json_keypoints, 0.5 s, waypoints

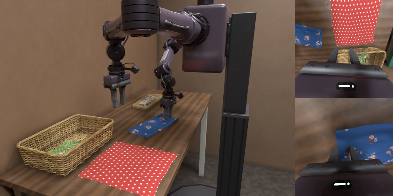R 256 -103 13, 0 1 -100, 26 96 1, 35. L 331 321 222, 0 0 -100, 17 99 0, 36. Base. Camera -113 1038 489, 39 -88 -29, -92 -40 -3
{"right": {"points": [255.6, -103.5, 133.2, 248.5, -129.1, 13.0, 263.0, -75.9, 13.5]}, "left": {"points": [331.8, 321.2, 341.8, 336.1, 349.0, 221.8, 326.5, 293.5, 221.8]}, "base": [0.0, 0.0, 0.000]}

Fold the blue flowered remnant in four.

{"right": {"points": [256.6, -100.6, 131.1, 249.7, -125.0, 11.1, 262.8, -76.5, 11.0]}, "left": {"points": [332.1, 320.8, 341.8, 336.4, 348.7, 221.9, 326.8, 293.2, 221.8]}, "base": [-0.2, 1.0, 0.001]}
